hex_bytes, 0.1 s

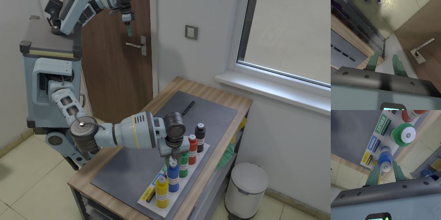R 32 843 683, 0 100 0, 97 0 24, 36. L -213 667 1538, 8 100 1, -7 0 100, 39. Base. Camera 1025, 0 64 77, 100 0 0

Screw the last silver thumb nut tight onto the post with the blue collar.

8008008007FE800560AB7800800800800800800A54800800800
